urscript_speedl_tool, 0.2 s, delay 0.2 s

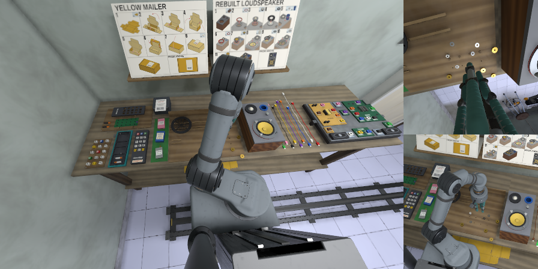R 136 647 445, 0 100 -1, 81 0 58, 26. Base. Camera 1614, 0 85 53, 100 0 0

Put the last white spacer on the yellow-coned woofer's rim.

speedl(in_tool([0.102, -0.099, 0.145, 0.00, 0.00, 0.00]), a=5)
rq_move(202)
set_base([0.000, 0.000, 0.00])
